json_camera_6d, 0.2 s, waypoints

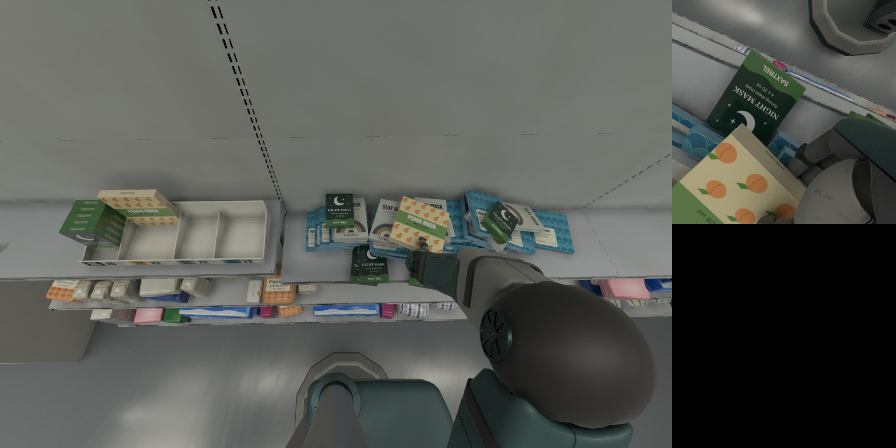R 254 59 781, 28 -61 74, -19 72 66, 20, tips 15 32 123, 21 67 125, 4 68 125. Base. Head 90 62. Camera 890, 0 -47 -88
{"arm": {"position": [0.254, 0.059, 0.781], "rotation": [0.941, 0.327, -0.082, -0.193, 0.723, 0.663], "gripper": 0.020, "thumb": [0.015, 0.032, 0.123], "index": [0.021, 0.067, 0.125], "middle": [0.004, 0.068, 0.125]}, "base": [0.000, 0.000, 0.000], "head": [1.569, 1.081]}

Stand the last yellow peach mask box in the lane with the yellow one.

{"arm": {"position": [0.253, 0.049, 0.727], "rotation": [0.938, 0.335, -0.086, -0.196, 0.721, 0.664], "gripper": 0.004, "thumb": [0.017, 0.054, 0.115], "index": [0.020, 0.052, 0.120], "middle": [0.004, 0.061, 0.122]}, "base": [0.000, 0.000, 0.000], "head": [1.567, 1.081]}
